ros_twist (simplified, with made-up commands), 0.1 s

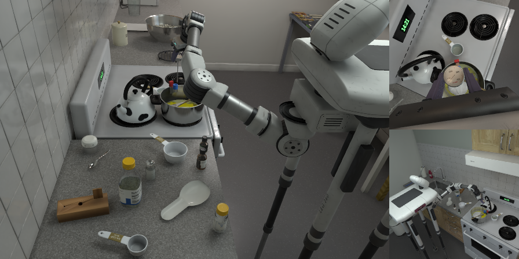R 607 -542 1202, 26 -39 -88, -83 -55 0, 44. Base. Camera 685 814 1781, -11 -80 -58, -99 8 7

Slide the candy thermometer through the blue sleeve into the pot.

twist: {linear: {x: 0.023, y: -0.069, z: -0.036}, angular: {x: 0.02, y: 0.02, z: 0.00}}
gripper: {position: 0.034}
cmd_vel: {linear: {x: 0.000, y: 0.000}, angular: {z: 0.00}}
